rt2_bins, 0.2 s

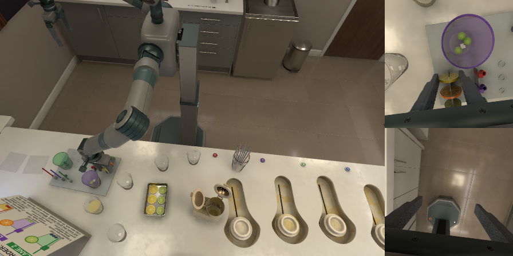R 621 1 396, 0 0 -100, 0 -100 0, 128. L 282 660 47, 0 0 -100, 100 -10 0, 48. Base. Camera -222 1100 1202, 4 -55 -83, -100 -9 1

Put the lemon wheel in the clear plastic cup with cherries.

0 128 128 128 128 128 128 0 128 128 133 128 128 128 162 128 128 128
